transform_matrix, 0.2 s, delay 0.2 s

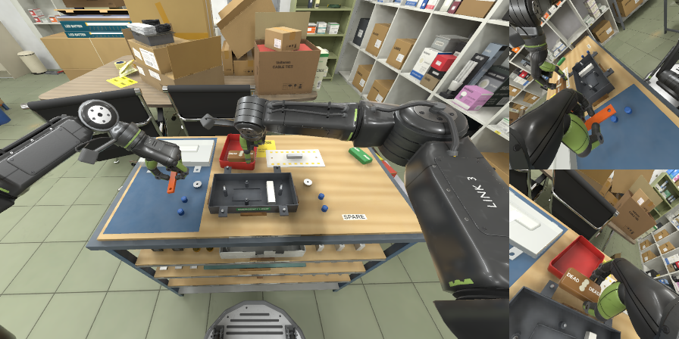R 549 20 106, -1 0 -100, 100 -3 -1, 38, tips 15 20 124, 24 73 125, 6 73 125, -10 43 56, -22 42 50. L 450 237 95, 0 0 -100, -3 100 0, 6, tips 18 -32 106, 18 -61 108, 6 -45 63, -10 -43 56, -22 -42 50. Base. Head 0 46. Camera 104 2 497, 69 0 -72, 0 -100 0
right matrix: 0.031 0.999 -0.013 0.549 1.000 -0.031 0.001 0.020 0.001 -0.013 -1.000 0.106; gripper: 0.038; thumb: 0.015 0.020 0.124; index: 0.024 0.073 0.125; middle: 0.006 0.073 0.125; ring: -0.010 0.043 0.056; little: -0.022 0.042 0.050
left matrix: -1.000 -0.027 -0.005 0.450 -0.027 1.000 -0.003 0.237 0.005 -0.003 -1.000 0.095; gripper: 0.006; thumb: 0.018 -0.032 0.106; index: 0.018 -0.061 0.108; middle: 0.006 -0.045 0.063; ring: -0.010 -0.043 0.056; little: -0.022 -0.042 0.050
base: 0.000 0.000 0.000
head: -0.002 0.803

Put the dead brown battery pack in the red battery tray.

right matrix: 0.096 0.995 -0.005 0.640 0.995 -0.096 0.005 0.037 0.004 -0.006 -1.000 0.104; gripper: 0.023; thumb: 0.019 0.060 0.109; index: 0.022 0.052 0.119; middle: 0.005 0.053 0.118; little: -0.021 0.041 0.051
left matrix: -1.000 -0.028 -0.004 0.449 -0.028 1.000 -0.003 0.237 0.004 -0.003 -1.000 0.096; gripper: 0.000; thumb: 0.019 -0.036 0.104; index: 0.019 -0.058 0.106; little: -0.021 -0.042 0.050
